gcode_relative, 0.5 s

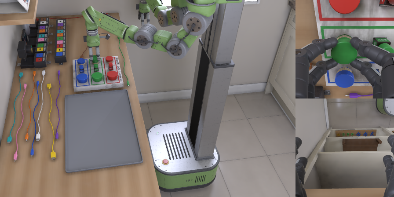R 188 -543 16, 0 0 -100, 0 100 0, 126, tips 18 -74 147, 18 74 147, -18 74 147, -18 -74 147. L 535 -109 69, -1 0 -100, 2 100 0, 18, tips 20 15 146, 18 -18 146, -18 -19 145, -18 17 145. Base. Camera 551 1483 1157, -15 -74 -66, -98 17 3

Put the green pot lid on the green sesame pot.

T2 G91 G1 X-0.9 Y0.4 Z-8.5 A0.1 B0.1 C-0.1 S2.8
T2 M100 (index) 1.0 0.0 -0.1
T2 M100 (ring) 1.0 -0.1 -0.9
